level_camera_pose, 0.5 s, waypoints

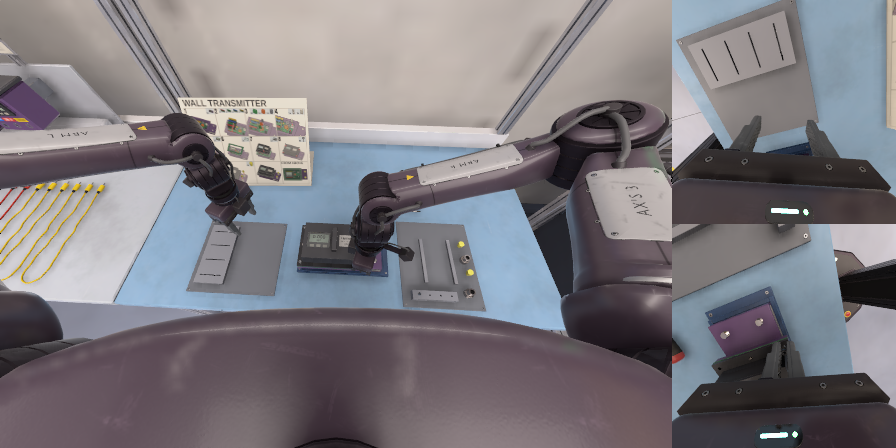R 77 604 215, 0 100 -2, -31 -2 -95, 8. L -263 556 325, 1 100 0, 41 0 91, 64. Base. Head 0 60. Camera 691, 0 87 49, 100 0 0
R519651304500600498469498405008 L434639331501600500541500591064 B500500500 E500500

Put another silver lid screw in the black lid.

R519653304500600498469498405000 L434639331500600500541500591064
